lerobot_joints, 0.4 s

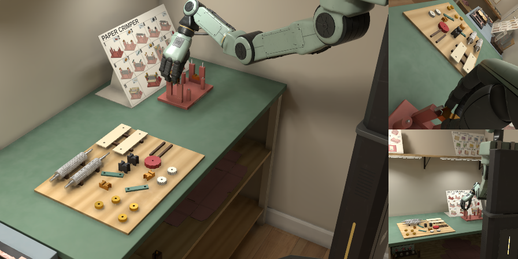R joints 18 52 47 37 -107 -112, 728 -94 120, 15 1 -99, -18 98 -2, 15, tips 19 39 149, 28 73 150, 5 72 150, -16 67 145. Torso joints 637. Base. Camera -440 1326 1099, 50 -67 -55, -79 -62 3
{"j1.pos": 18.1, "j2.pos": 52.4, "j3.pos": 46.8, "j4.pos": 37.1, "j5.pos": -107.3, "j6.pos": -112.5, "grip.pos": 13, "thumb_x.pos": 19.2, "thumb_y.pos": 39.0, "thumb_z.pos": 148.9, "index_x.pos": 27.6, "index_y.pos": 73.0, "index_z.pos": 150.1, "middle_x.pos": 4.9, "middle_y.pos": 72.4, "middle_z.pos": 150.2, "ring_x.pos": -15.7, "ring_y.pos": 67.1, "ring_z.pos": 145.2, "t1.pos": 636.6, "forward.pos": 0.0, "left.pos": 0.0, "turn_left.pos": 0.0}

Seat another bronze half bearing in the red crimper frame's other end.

{"j1.pos": 18.2, "j2.pos": 52.2, "j3.pos": 46.3, "j4.pos": 36.9, "j5.pos": -106.5, "j6.pos": -113.1, "grip.pos": 0, "thumb_x.pos": 19.7, "thumb_y.pos": 43.4, "thumb_z.pos": 147.8, "index_x.pos": 27.6, "index_y.pos": 72.1, "index_z.pos": 150.0, "middle_x.pos": 5.0, "middle_y.pos": 71.5, "middle_z.pos": 149.4, "ring_x.pos": -15.7, "ring_y.pos": 67.5, "ring_z.pos": 145.2, "t1.pos": 636.7, "forward.pos": 0.0, "left.pos": 0.0, "turn_left.pos": 0.0}
